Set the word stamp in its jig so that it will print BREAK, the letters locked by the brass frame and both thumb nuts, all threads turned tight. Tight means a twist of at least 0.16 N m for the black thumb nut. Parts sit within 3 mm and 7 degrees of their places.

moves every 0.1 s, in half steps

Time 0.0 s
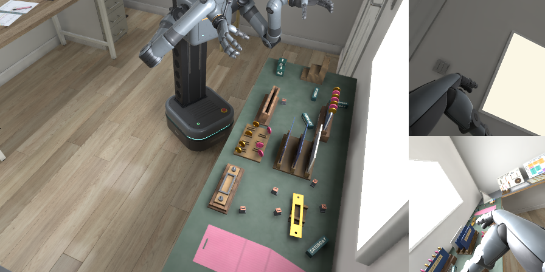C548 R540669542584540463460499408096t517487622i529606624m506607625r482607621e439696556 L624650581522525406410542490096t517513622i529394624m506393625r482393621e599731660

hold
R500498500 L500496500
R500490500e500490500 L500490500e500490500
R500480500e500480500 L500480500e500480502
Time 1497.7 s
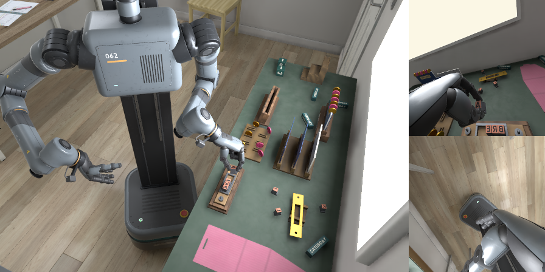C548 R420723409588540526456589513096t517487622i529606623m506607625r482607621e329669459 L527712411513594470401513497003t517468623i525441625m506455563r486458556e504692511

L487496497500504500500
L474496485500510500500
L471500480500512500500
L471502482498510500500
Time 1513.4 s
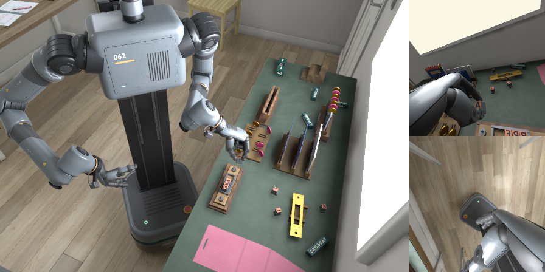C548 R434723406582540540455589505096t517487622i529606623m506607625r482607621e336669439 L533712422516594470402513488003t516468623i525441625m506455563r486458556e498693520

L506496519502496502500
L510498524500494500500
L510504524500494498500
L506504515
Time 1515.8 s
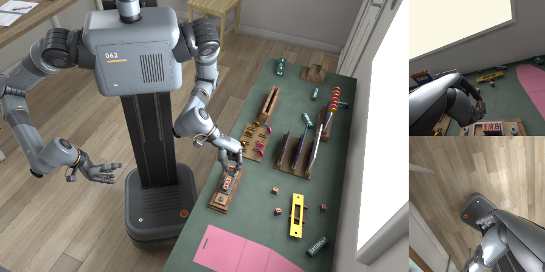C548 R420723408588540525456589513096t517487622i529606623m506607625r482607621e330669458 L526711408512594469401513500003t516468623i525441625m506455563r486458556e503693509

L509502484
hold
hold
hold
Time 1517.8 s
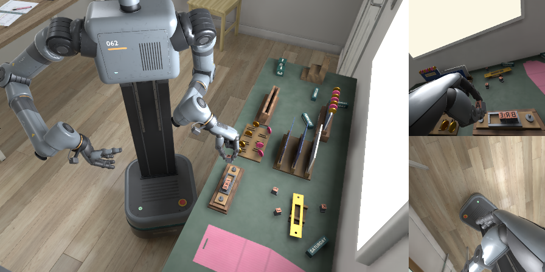C548 R417723425588540525456589513096t517487622i529606623m506607625r482607621e327669476 L524712423512594469401513499003t517468623i525441625m506455563r486458556e500694524

L500498527
L500502525500498498500
L499502513
hold
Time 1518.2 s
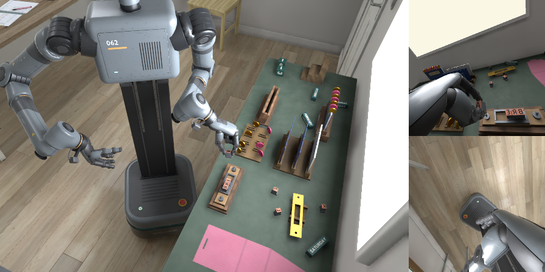C548 R417723426588540525456589512096t517487622i529606623m506607625r482607621e327669476 L524712428513594470401513498003t517468623i525441625m506455563r486458556e499692529

hold
hold
L500500502 B501500500
B510500500
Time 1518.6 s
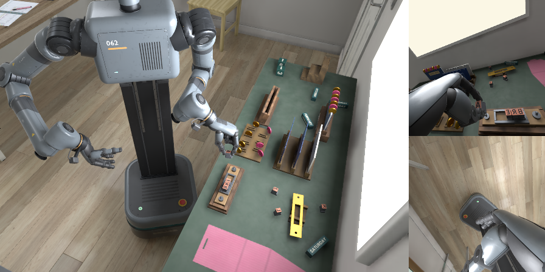C548 R417723426588540525456589513096t517487622i529606623m506607625r482607621e327669476 L524712428513594470401513498003t517468623i525441625m506455563r486458556e499692528

B525500500
B537500500
B539500500
B530500500
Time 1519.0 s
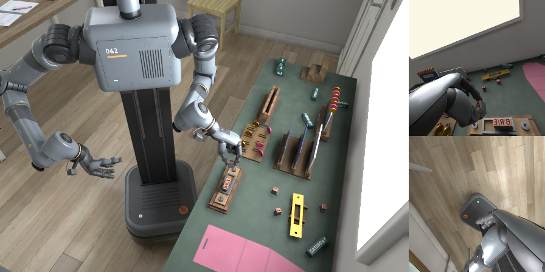C548 R420723412588540525456589513096t517487622i529606623m506607625r482607621e329669462 L526712414513594470401513498003t517468623i525441625m506455563r486458556e502692515

B515500500
hold
hold
hold
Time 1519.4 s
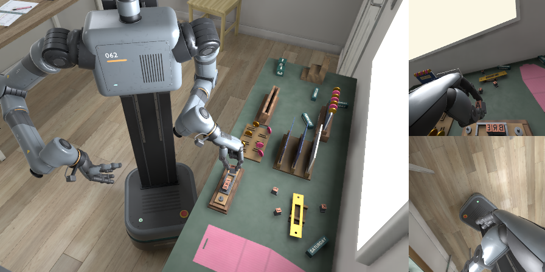C548 R420723409588540525456589512096t517487622i529606623m506607625r482607621e330669458 L526711411513594469401513497003t517468623i525441625m506455563r486458556e502692511

hold
hold
hold
hold
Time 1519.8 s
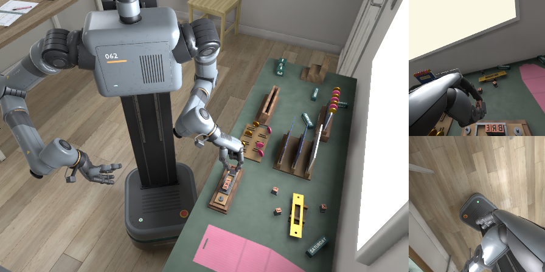C548 R420723408588540525456589513096t517487622i529606623m506607625r482607621e330669458 L527712410513594470401513498003t517468623i525441625m506455563r486458556e502692511

hold
hold
L503498487
L505498476500500502500
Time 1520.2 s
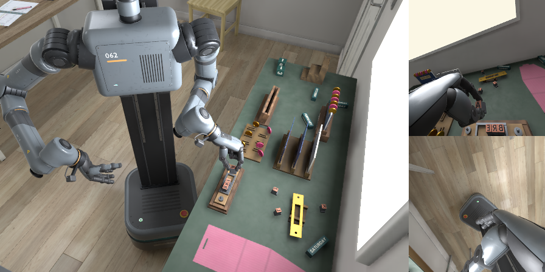C548 R420723408588540525456589513096t517487622i529606623m506607625r482607621e330669458 L527711410513594470401513498003t517468623i525441625m506455563r486458556e502692510

L506500474
L507502476498498500500e517510474
L505502487e521504485
hold
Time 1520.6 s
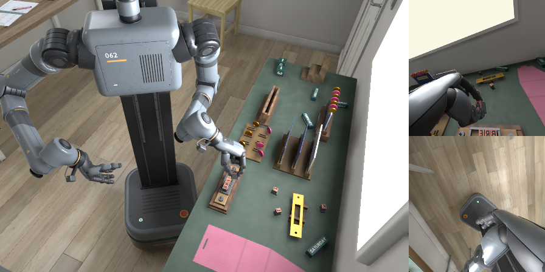C548 R420723408588540525456589513096t517487622i529606623m506607625r482607621e330669458 L528712405513594469401513497003t517468623i525441625m506455563r486458556e505694505

L500500500t503484495
hold
B499500500
B490500500
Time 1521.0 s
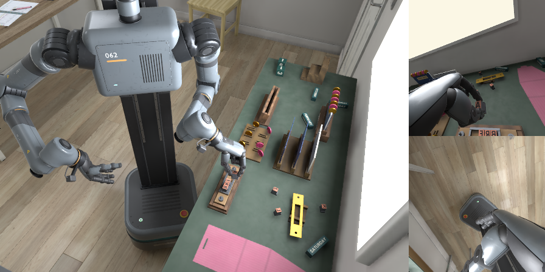C548 R420723409588540525456589513096t517487622i529606623m506607625r482607621e330669459 L528712405513594469401513497003t516468623i525441625m506455563r486458556e505694505

B476500500
B464500500
B461500500
B469500500
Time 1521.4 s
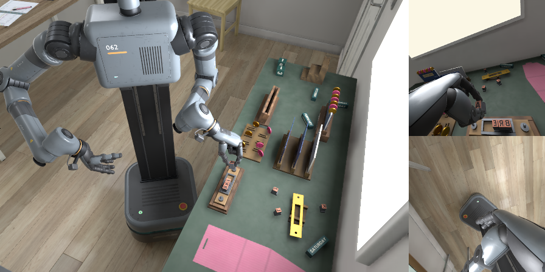C548 R418723422588540525456589512096t517487622i529606623m506607625r482607621e327669472 L526712419513594469401513497003t516468623i525441625m506455563r486458556e503695518

B484500500
hold
hold
hold
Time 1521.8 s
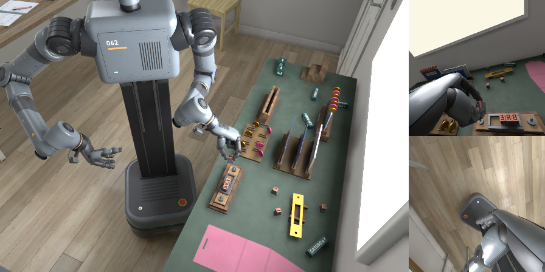C548 R417723425588540525456589513096t517487622i529606623m506607625r482607621e327669476 L525712422513594469401513497003t516468623i525441625m506455563r486458556e502694522

hold
hold
hold
hold
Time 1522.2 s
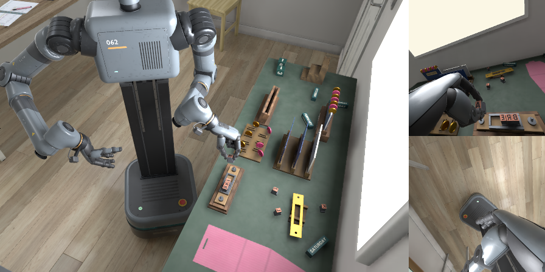C548 R417723426588540525456589512096t517487622i529606623m506607625r482607621e327669476 L525712423513594469401513497003t516468623i525441625m506455563r486458556e502694522

hold
hold
L499496513
L497496523502500500500
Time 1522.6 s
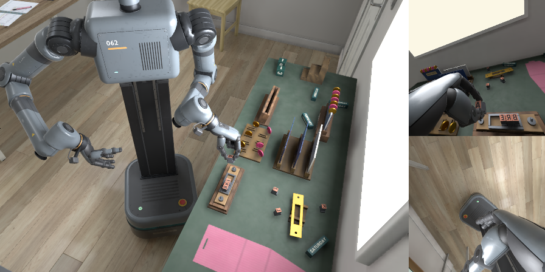C548 R417723426588540525456589513096t517487622i529606623m506607625r482607621e327669476 L525712423513594469401513497003t516468623i525441625m506455563r486458556e502694523

L496500528
L498502525500500498500
L497502515
hold
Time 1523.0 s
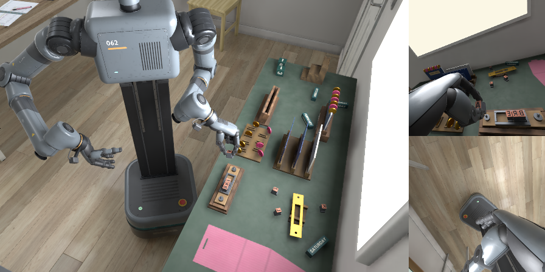C548 R417723426588540525456589513096t517487622i529606623m506607625r482607621e327669476 L524712428514594469401513497003t516468623i525441625m506455563r486458556e501692529

hold
L502500500
hold
hold
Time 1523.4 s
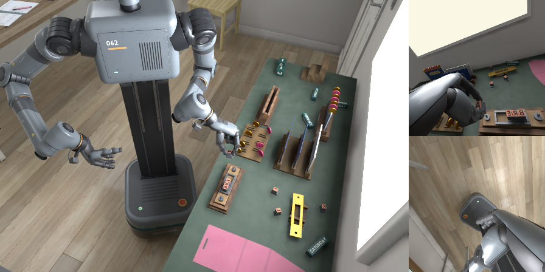C548 R417723426588540525456589513096t517487622i529606623m506607625r482607621e327669476 L524712428514594469401513497003t516468623i525441625m506455563r486458556e501692529

B504500500
B517500500
B531500500
B539500500
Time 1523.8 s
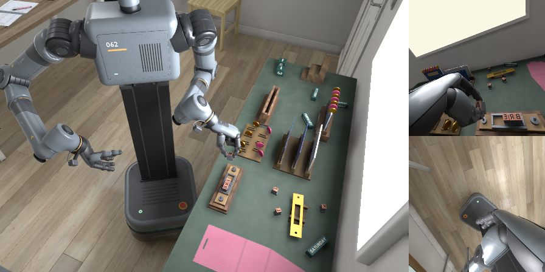C548 R418722420588540525456589512096t517487622i529606623m506607625r482607621e328669469 L525711423514594469401513497003t516468623i525441625m506455563r486458556e503691522

B536500500
B524500500
hold
hold
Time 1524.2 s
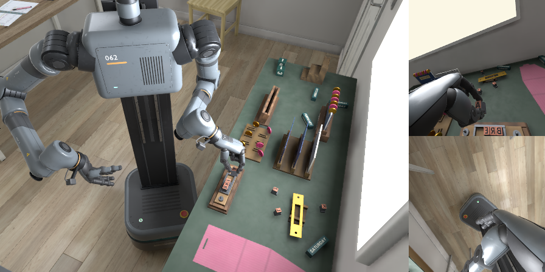C548 R421723407588540526456589513096t517487622i529606623m506607625r482607621e330669458 L528712409514594470401513497003t516468623i525441625m506455563r486458556e505692511

hold
hold
hold
hold
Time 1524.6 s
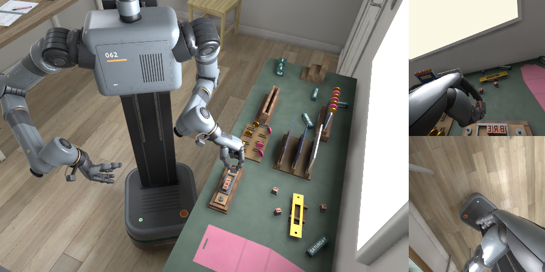C548 R420723408588540525456589513096t517487622i529606623m506607625r482607621e330669459 L527712411514594470401513497003t516468623i525441625m506455563r486458556e504692511

hold
hold
hold
hold
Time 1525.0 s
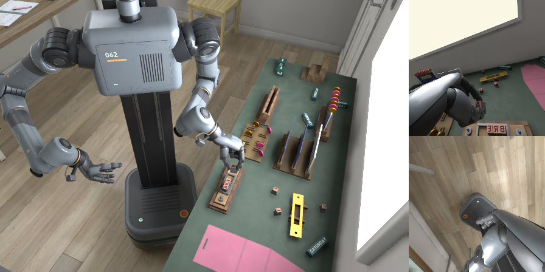C548 R420723409588540525456589512096t517487622i529606623m506607625r482607621e330669459 L527712411514594469401513497003t516468623i525441625m506455563r486458556e504692511

L488498491502504502500
L474496483502510502500
L469500482500512500500
L471504482498510500500
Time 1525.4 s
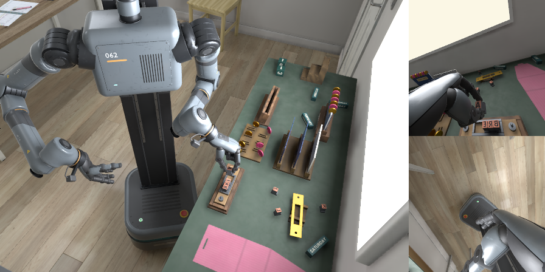C548 R420723409588540525456589513096t517487622i529606623m506607625r482607621e330669459 L523712408512595470401513503003t516468623i525441625m506455563r486458556e504693509

L483502489498506500500
hold
L500500500
hold
B500500501
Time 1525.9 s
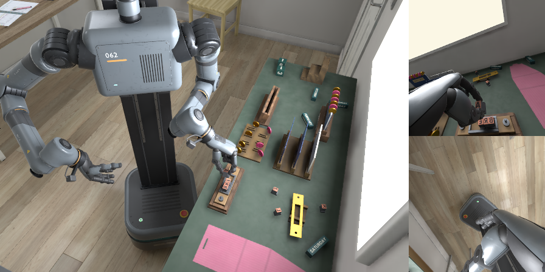C548 R420723409588540525456589513096t517487622i529606623m506607625r482607621e330669459 L521712407511594469401513505003t516468623i525441625m506455563r486458556e504693509

B500500511
B500500529
R502500500 L502500502 B500500546
B500500553
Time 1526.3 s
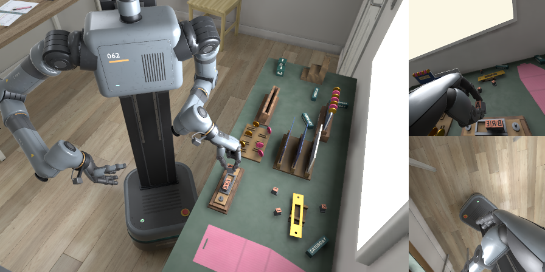C548 R426723407586540532456589509096t517487622i529606623m506607625r482607621e332669450 L526712413513594470401513498003t516468623i525441625m506455563r486458556e502693513

B500500547
B500500532
hold
L496500499
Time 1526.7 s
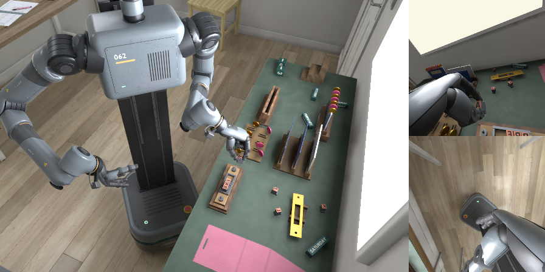C548 R434723406582540541455589504096t517487622i529606623m506607625r482607621e336670439 L533712423516594471402513487003t516468623i525441625m506455563r486458556e499693520

L498500498
hold
hold
hold
